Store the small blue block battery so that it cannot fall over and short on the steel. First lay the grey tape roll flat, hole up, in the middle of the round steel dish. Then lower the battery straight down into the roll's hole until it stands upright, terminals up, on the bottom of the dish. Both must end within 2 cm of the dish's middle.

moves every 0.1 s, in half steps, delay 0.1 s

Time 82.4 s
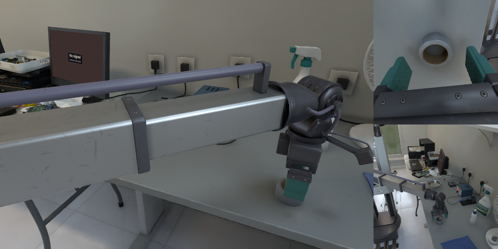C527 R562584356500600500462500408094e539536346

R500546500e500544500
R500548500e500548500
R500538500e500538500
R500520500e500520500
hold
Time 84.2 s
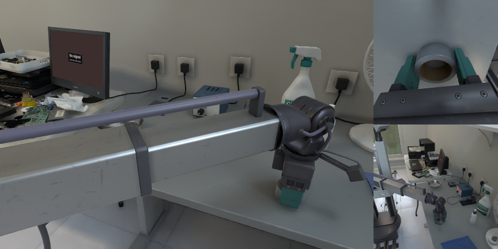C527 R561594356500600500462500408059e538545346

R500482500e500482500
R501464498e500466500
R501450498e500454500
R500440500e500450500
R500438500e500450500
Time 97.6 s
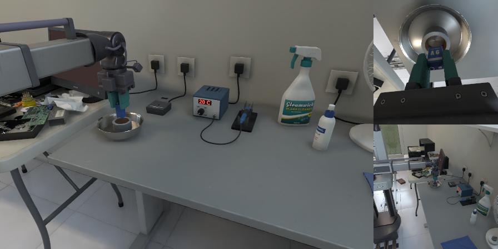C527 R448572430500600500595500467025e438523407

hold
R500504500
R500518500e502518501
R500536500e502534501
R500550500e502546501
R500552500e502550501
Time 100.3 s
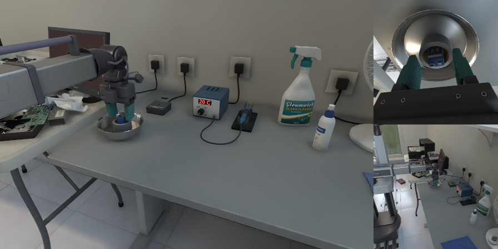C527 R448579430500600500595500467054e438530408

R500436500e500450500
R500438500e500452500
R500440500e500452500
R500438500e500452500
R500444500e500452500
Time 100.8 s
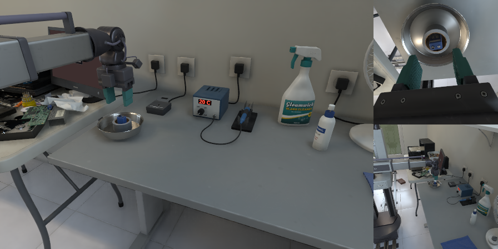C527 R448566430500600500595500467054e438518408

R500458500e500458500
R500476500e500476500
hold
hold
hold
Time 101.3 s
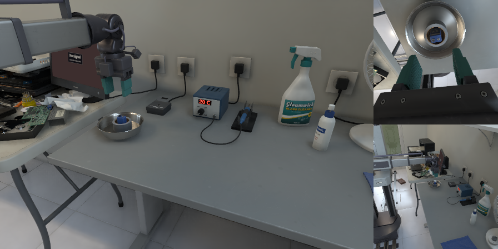C527 R448561430500600500595500467054e438512408

hold
hold
hold
hold
hold
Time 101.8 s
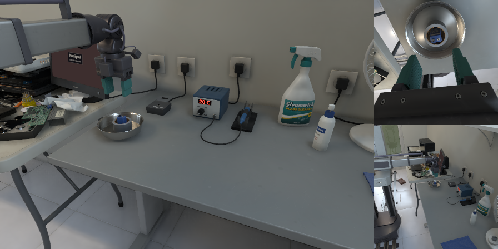C527 R448561430500600500595500467054e438512408

hold
hold
hold
hold
hold
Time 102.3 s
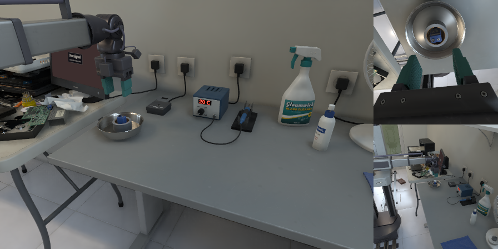C527 R448561430500600500595500467054e438512408

done
